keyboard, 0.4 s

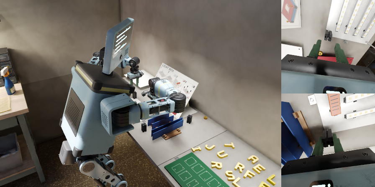R 105 907 1312, 0 100 0, -53 0 85, 27. L -44 853 1553, 0 100 0, -85 0 -52, 41. Base. Camera 1842, 0 51 86, 100 -1 0

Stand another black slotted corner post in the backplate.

R> f22 x27
